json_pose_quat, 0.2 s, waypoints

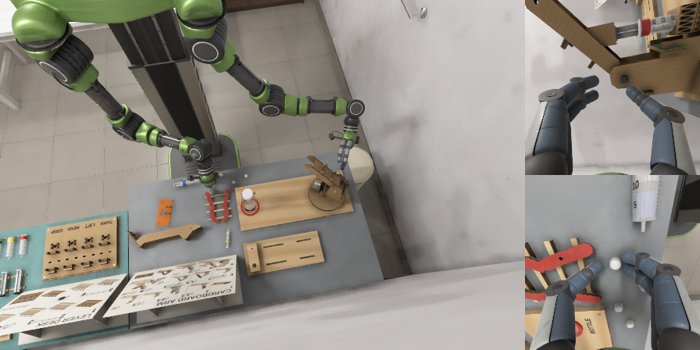R 364 109 817, 0 0 -100, -100 0 0, 25, tips 0 -22 145, 12 20 146, -12 21 146. L 421 664 979, 88 -48 4, 15 21 -97, 38, tips 0 28 146, 12 -27 147, -12 -27 147. Base. Camera 852 272 2096, -36 5 -93, 17 98 -1
{"right": {"position": [0.364, 0.109, 0.817], "rotation": [0.000, -0.706, 0.708, -0.002], "gripper": 0.025, "thumb": [0.000, -0.022, 0.145], "index": [0.012, 0.020, 0.146], "middle": [-0.012, 0.021, 0.146]}, "left": {"position": [0.421, 0.664, 0.979], "rotation": [0.444, -0.275, 0.638, -0.566], "gripper": 0.038, "thumb": [0.000, 0.028, 0.146], "index": [0.012, -0.027, 0.147], "middle": [-0.012, -0.027, 0.147]}, "base": [0.000, 0.000, 0.000]}

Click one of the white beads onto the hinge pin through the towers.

{"right": {"position": [0.363, 0.109, 0.814], "rotation": [-0.001, -0.706, 0.708, -0.002], "gripper": 0.017, "thumb": [0.000, -0.018, 0.144], "index": [0.012, 0.017, 0.145], "middle": [-0.012, 0.017, 0.145]}}
